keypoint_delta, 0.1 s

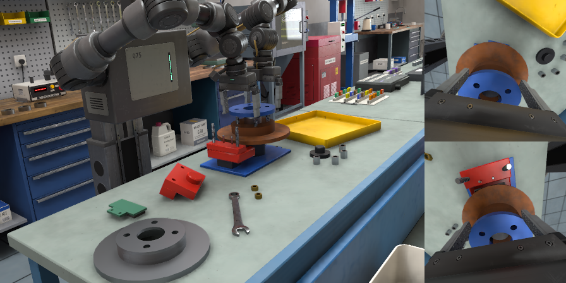R 69 293 1295, 6 100 8, -76 0 65, 110. L 147 290 1386, -7 100 -8, 76 0 -65, 110. Base. Camera 459, -2 29 96, 100 7 0

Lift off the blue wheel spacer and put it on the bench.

R502490502501498507508498502 L499489498492500499500501494
